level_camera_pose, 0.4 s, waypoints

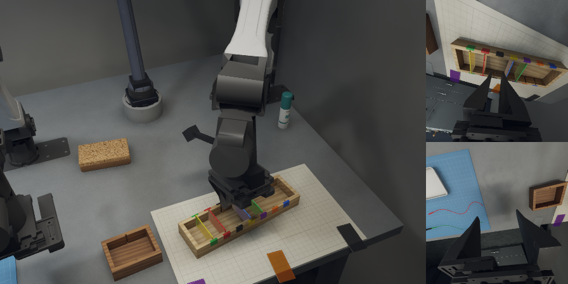R -293 541 391, 4 100 2, 90 -5 43, 75. L 32 594 513, 8 98 -19, 84 4 54, 20. Camera 656, 0 66 75, 100 0 0
R427635348504600502590495543075 L508649378508598481584504554020

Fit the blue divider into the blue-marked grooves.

L513650381508598480585504553020
